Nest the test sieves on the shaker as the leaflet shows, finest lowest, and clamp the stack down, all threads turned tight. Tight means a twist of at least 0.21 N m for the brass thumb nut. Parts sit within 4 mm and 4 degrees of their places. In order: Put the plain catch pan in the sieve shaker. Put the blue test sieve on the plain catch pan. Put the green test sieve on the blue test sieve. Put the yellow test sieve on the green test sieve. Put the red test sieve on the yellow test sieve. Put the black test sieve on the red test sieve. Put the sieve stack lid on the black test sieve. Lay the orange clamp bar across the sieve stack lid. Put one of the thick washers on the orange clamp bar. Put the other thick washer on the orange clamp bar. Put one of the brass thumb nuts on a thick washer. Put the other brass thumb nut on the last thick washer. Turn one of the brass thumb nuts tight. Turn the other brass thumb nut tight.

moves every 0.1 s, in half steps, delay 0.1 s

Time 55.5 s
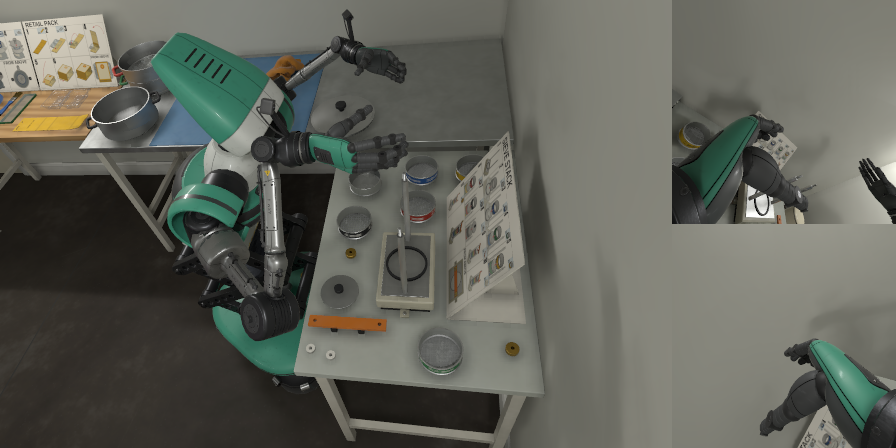C549 R496631417589493544544497410096t515488623i521606624m504606625r487607622l472604602e429700365 L499676527496492400400492505096t515512623i521394624m504394625r487393622l472396602e410728599

hold
Lt500501499i500498499
Lt500508497i500491496m500495498r500498499
Lt499515492i500484491m500490494r500492495l499495497
Lt501520487i500478485m500481487r500485490l499489492
Lt501517486m500481486r500483488l498482484
Lt499510491i500490490m500487490l499487487
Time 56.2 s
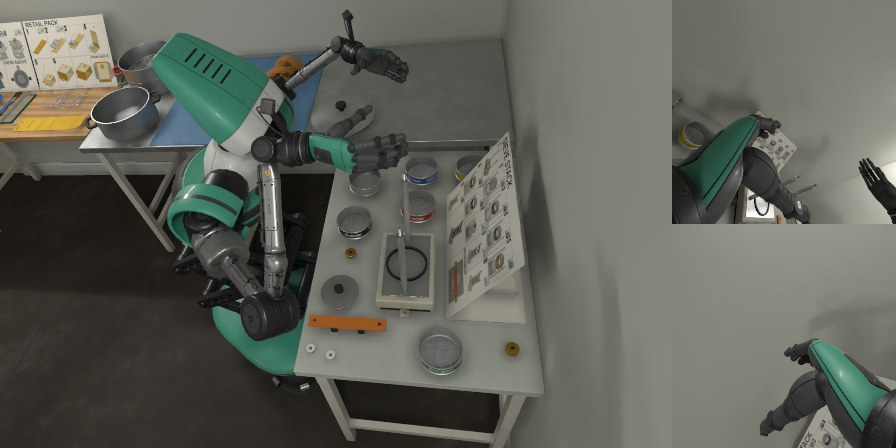C549 R496631417589493544544497410096t515488623i521606624m504606625r487607622l472604602e429700365 L499676527496492400400492505096t516528614i521377615m504380616r487382615l471388597e410728599

Lt499506494i500495494m500493494r500492494
Lr500494495l499496495
Lm500499499l499497496
R496492501e509504510 L498492501e505504496
R494476502499500498500e524506529 L496478501499500498500l499497496e513506488
